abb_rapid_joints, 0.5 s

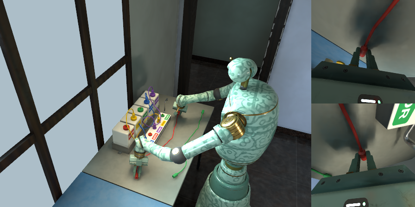R joints 40 31 -50 88 58 -118 -19, 509 -303 37, 20 -40 -89, 98 15 16, 19. L joints 58 33 -66 58 74 -108 -1, 539 396 31, -5 45 -89, -88 -44 -17, 19. Torso joints 362. Base. Camera 23 1351 1346, 31 -75 -58, -92 -39 1
T_ROB_R: MoveAbsJ [40.1,31.5,-50.1,87.8,58.5,-117.8,-18.8], vmax, fine, tool0;
T_ROB_R: g_MoveTo 18.9;
T_ROB_L: MoveAbsJ [58.5,32.5,-66.3,58.4,74.1,-108.4,-0.9], vmax, fine, tool0;
T_ROB_L: g_MoveTo 19.0;
Set_torso [361.6];
Set_base [0.0,0.0,0.0];

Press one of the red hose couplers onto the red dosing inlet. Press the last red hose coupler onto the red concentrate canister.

T_ROB_R: MoveAbsJ [38.2,37.4,-38.9,114.5,84.4,-142.2,10.0], vmax, fine, tool0;
T_ROB_R: g_MoveTo 0.0;
T_ROB_L: MoveAbsJ [59.8,39.4,-59.9,76.2,80.3,-111.8,14.4], vmax, fine, tool0;
T_ROB_L: g_MoveTo 0.4;
Set_base [-0.3,0.1,0.0];
